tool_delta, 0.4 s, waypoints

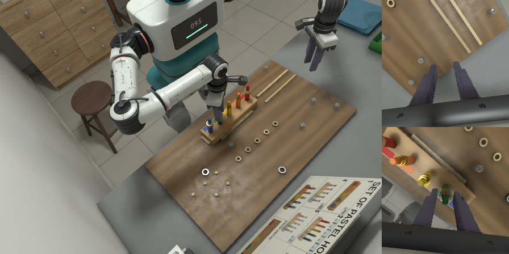R -3 844 576, 0 100 1, -27 1 -96, 34. L 362 796 746, 0 100 0, -21 0 98, 36. Base. Camera 970, -11 84 53, 99 14 0

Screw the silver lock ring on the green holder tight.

R500500500499500425484 L500500500 B500500500
